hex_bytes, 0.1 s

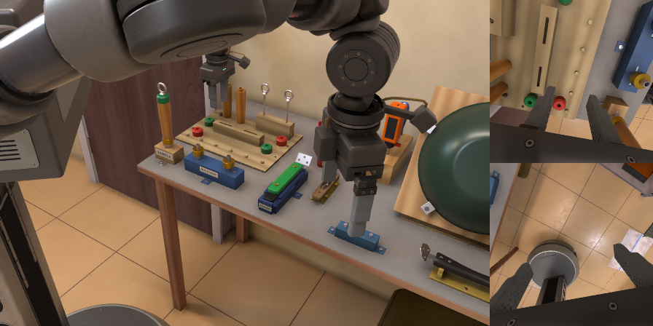R 136 401 493, 0 100 0, 14 0 -99, 110. L -80 614 1223, 0 100 0, -55 0 -84, 43. Base. Camera 771, 0 57 82, 100 0 0

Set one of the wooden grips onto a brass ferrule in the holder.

8008008008008008000007CF6EB8018008008009B6800800800
